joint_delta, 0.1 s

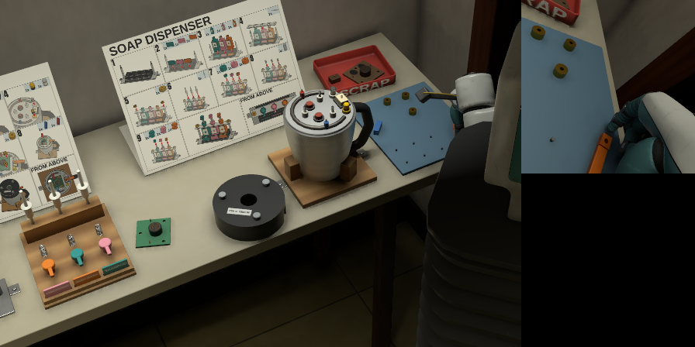R joints -39 31 113 -15 -74 99, 194 -450 825, 0 -1 -100, 26 -97 1, 41, tips 15 8 124, 15 85 126, 6 43 75, -10 41 66, -21 39 60. Torso joints 452. Base. Camera -34 1037 2150, 32 -64 -70, -93 -37 -7

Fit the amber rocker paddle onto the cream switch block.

R505493487496510497491t500509500i500492500m500500500r500499499l500500500 B500500500
